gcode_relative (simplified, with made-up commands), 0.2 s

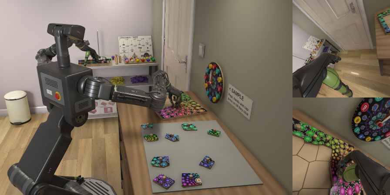R 566 -356 39, -1 0 -100, 61 -79 0, 5, tips 16 37 124, 23 53 125, 6 59 125, -10 42 59, -22 41 54. L 413 270 234, 0 0 -100, -100 0 0, 96, tips 15 12 123, 21 -106 124, 4 -106 125, -13 -107 122, -28 -104 102. Base. Camera -719 -1185 748, 70 59 -40, 64 -77 0

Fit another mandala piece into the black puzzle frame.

T1 G91 G1 X0.2 Y-0.1 Z-0.3 A0.0 B0.0 C0.0 S0.0
T1 M100 (thumb) -1.1 0.7 -0.2
